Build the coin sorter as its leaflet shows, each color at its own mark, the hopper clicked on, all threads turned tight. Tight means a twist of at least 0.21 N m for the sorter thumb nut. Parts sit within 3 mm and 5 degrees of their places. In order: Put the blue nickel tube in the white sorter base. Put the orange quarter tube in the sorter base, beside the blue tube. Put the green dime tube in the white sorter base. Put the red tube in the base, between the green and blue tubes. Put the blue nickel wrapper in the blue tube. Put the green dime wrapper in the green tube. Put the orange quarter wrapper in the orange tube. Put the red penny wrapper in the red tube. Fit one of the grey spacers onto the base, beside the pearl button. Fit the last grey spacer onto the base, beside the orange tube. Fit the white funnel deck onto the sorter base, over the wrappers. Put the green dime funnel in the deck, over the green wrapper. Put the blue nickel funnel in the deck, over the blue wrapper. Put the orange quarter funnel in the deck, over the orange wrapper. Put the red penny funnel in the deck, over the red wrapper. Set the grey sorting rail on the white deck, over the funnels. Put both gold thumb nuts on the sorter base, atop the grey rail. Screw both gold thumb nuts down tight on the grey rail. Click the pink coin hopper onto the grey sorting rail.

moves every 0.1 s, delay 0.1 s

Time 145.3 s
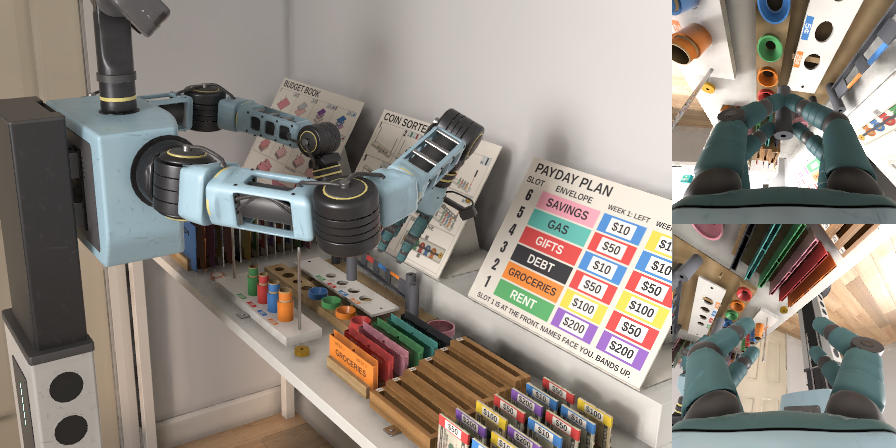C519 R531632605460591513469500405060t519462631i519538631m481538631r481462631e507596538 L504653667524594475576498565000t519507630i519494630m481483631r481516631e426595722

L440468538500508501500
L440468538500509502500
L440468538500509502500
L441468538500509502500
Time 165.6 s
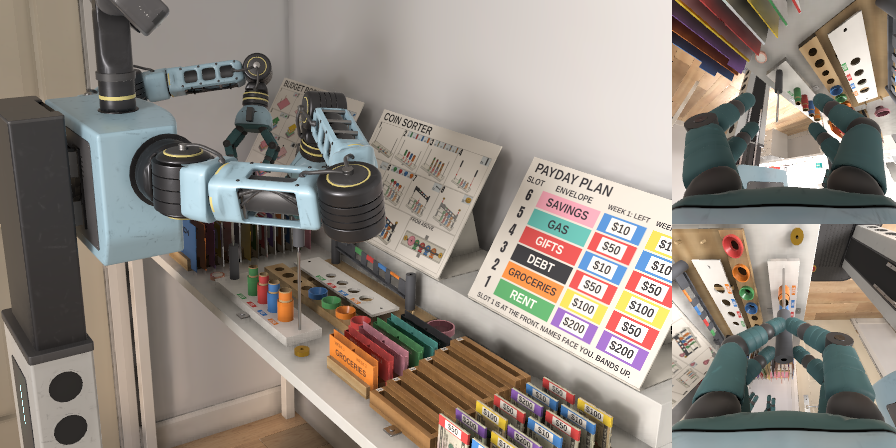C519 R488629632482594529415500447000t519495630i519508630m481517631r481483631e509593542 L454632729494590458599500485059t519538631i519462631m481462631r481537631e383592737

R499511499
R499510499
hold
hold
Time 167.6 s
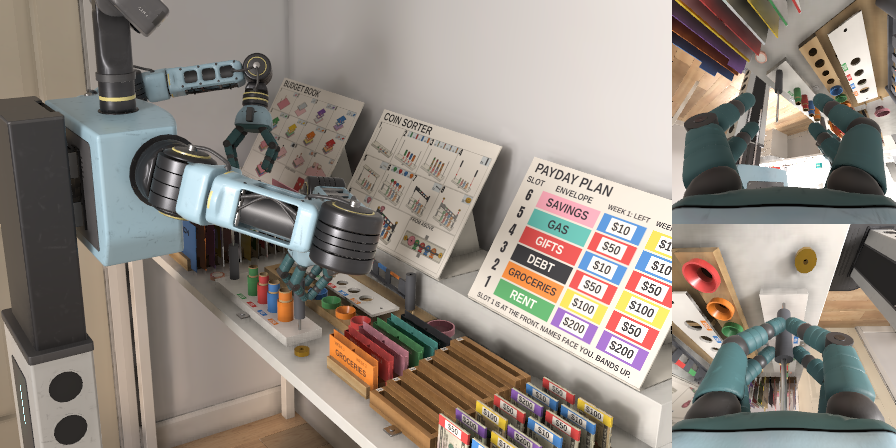C519 R488668632482594530415500447000t519495630i519508630m481517631r481483631e507606540 L454632729494590458599500485059t519538631i519462631m481462631r481537631e383591737

R499515499
hold
hold
hold
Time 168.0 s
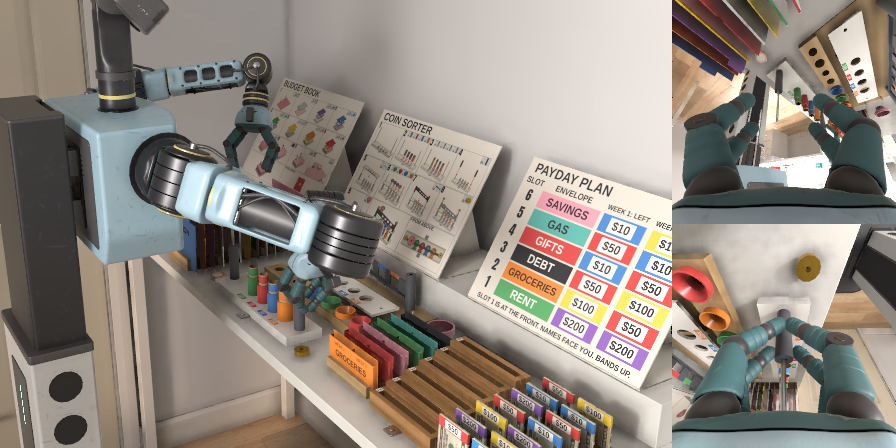C519 R488672632482594530415501447000t519495630i519508630m481517631r481483631e507607541 L454632729494590458599500485059t519538631i519462631m481462631r481537631e383591737

hold
Ri500497499
Rt500497500i500501500m500497499r500503499
Rt500488501i500510501m500502500r500498500
Rt500482501i500515501m500505500r500495500
Rm500505500
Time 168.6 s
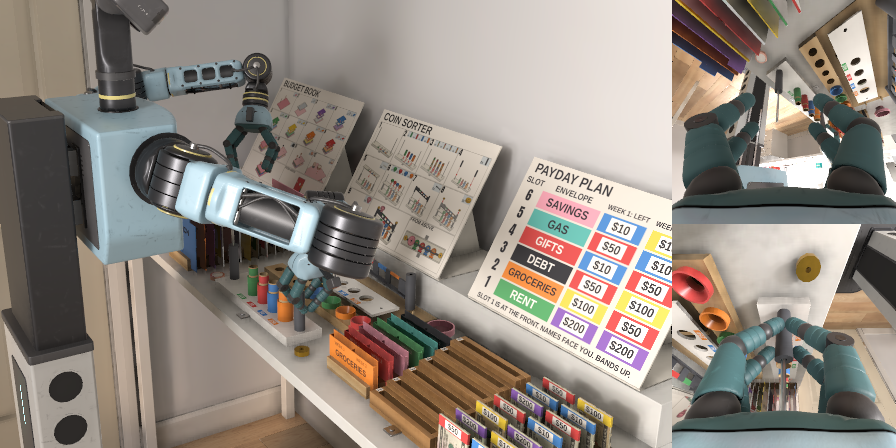C519 R488672632482594530415501447009t519488631i519513631m481518631r481482631e507607541 L454632729494590458599500485059t519538631i519462631m481462631r481537631e383591737

R499500499
Rt500498500i500503500
hold
R499499499 L500499498t500506500i500494500m500494500r500506500
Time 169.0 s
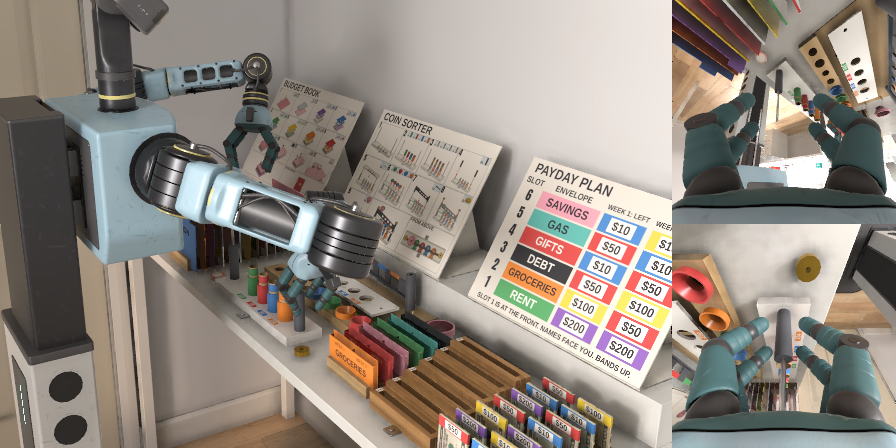C519 R488672632482594530415501447030t519477631i519523631m481522631r481478631e507607541 L454632729494590458599500485059t519538631i519462631m481462631r481537631e383591737

R500495499i500499500 L505499495501498500500t500507500i500493500r500507500
R501488498500499500500t500495500i500505500m500506500r500493500 L512500490503495501500
R505476496500497500500t500485500i500515500m500516500r500484500 L523511482505491502500t500502500m500497500
R512465492500494501500 L533524474508487504500i500499500
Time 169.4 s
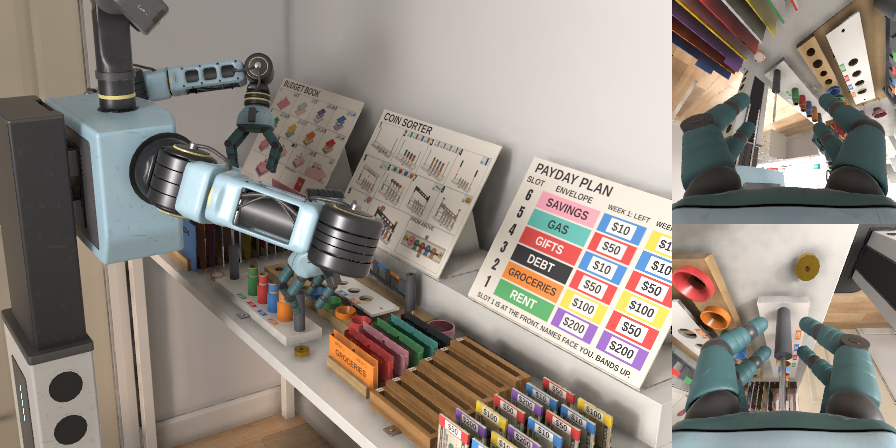C519 R488669632482594529415501447040t519471631i519528631m481528631r481472631e507606540 L457632727494591460599501489072t519544631i519456631m481457631r481544631e385591737

R524458484500489502500 L540535468509484504500
R535457477501484502500 L543540466510483504500
R543458472501480503500e494488487 L544542465510483503500e540505492
R546458469502477503500e494487487 L545542465511483502500
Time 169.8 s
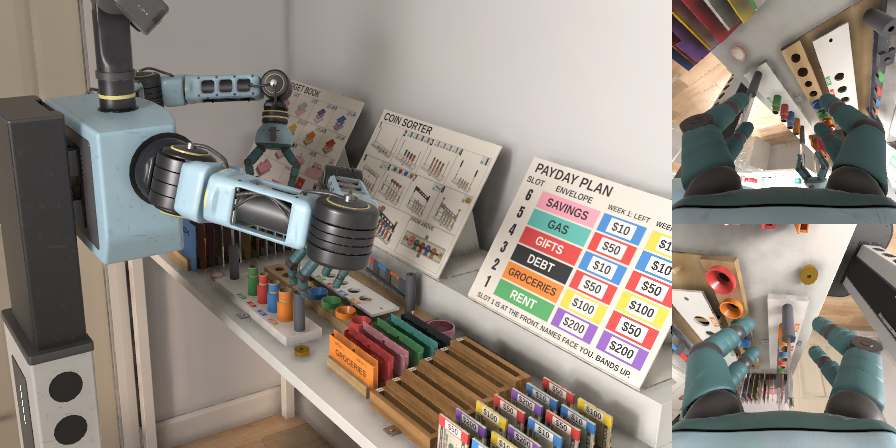C519 R497657626477594527424500436059t519462631i519538631m481538631r481463631e505601535 L470643718495594468600507506072t519544631i519456631m481456631r481544631e396593736

R548458468502476503500 L545543465511482502500
R548458468502476503500 L545542466512482501500
R548459468502476503500 L544543465512483501500
R548459468502477503500 L544543465512483500500
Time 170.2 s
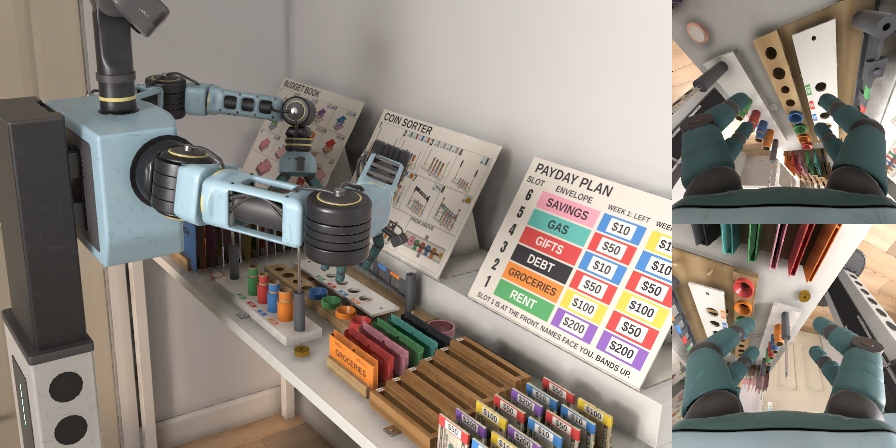C519 R512644617468592522442499419059t519462631i519538631m481538631r481462631e504598532 L484657708497598478596508525072t519544631i519456631m481456631r481544631e410594732

R548459468502477503500 L544544465513483500500
R546461469502478502500 L544544465513483500500
R537472475501481502500 L544543465513484499500
R526484482501486501500 L542543467512485499500
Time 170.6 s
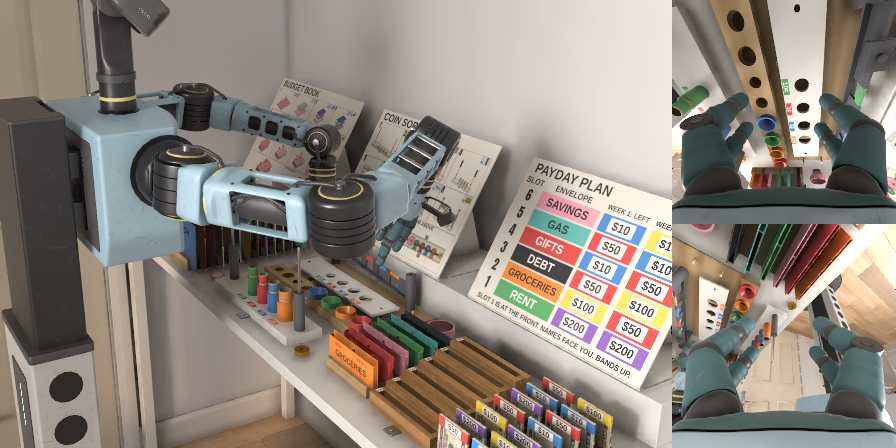C519 R527633608461591516462500408059t519462631i519538631m481538631r481462631e506595536 L498670698498600491590506542072t519544631i519456631m481456631r481544631e427599722

R515494489 L532538474510488498500
L520532483507492498500
L509521491
hold
